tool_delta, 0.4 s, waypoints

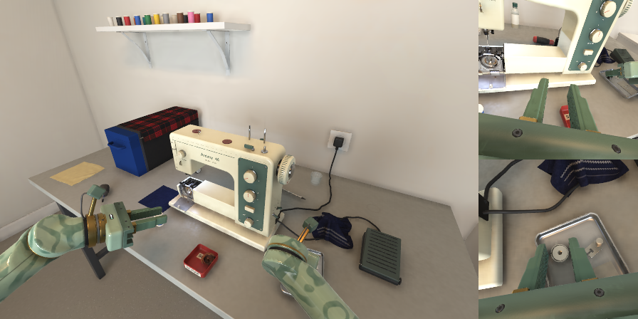R 163 520 390, 36 72 60, 86 0 -51, 29. L -204 394 407, 77 27 58, 60 0 -80, 27. Base. Head 19 29. Camera 551, 0 49 87, 100 0 0

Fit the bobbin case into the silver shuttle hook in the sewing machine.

R500501502500500500496 L500500500 B500500500
